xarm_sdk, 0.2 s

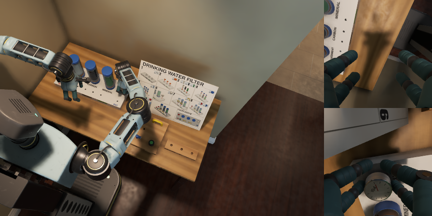R 565 -99 58, 0 0 -100, -99 15 0, 9, tips 19 -14 127, 19 10 126, -19 26 131, -19 -26 131. L 341 32 311, 0 -1 -100, -94 -33 0, 56, tips 19 36 130, 19 -36 131, -19 -36 131, -19 36 131. Base. Camera -35 -456 1322, 41 9 -91, 36 -93 8
right.set_servo_cartesian([565.4, -99.3, 57.9, -179.8, -0.2, -98.5])
right.set_gripper_position(66)
right.move_thumb(18.6, -14.5, 127.2)
right.move_index(18.6, 10.4, 126.1)
right.move_middle(-18.6, 25.5, 130.8)
right.move_ring(-18.6, -25.8, 130.6)
left.set_servo_cartesian([341.1, 31.7, 310.9, 179.9, -0.3, -70.8])
left.set_gripper_position(424)
left.move_thumb(19.1, 36.0, 130.4)
left.move_index(18.6, -35.9, 130.6)
left.move_middle(-18.6, -35.8, 130.8)
left.move_ring(-18.6, 35.6, 131.0)
base.move(0.0, 0.0, 0.0)

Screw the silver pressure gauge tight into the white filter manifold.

right.set_servo_cartesian([557.4, -96.3, 58.2, -179.7, 0.3, -124.7])
right.set_gripper_position(0)
right.move_thumb(18.6, -14.0, 127.0)
right.move_index(18.6, 8.4, 124.3)
right.move_middle(-18.6, 7.6, 123.3)
right.move_ring(-18.6, -7.8, 123.6)
left.set_servo_cartesian([341.1, 31.6, 310.9, 180.0, -0.2, -70.8])
left.set_gripper_position(426)
left.move_thumb(18.7, 36.6, 130.3)
left.move_index(18.6, -36.6, 130.6)
left.move_middle(-18.6, -36.0, 130.8)
left.move_ring(-18.6, 35.5, 131.0)
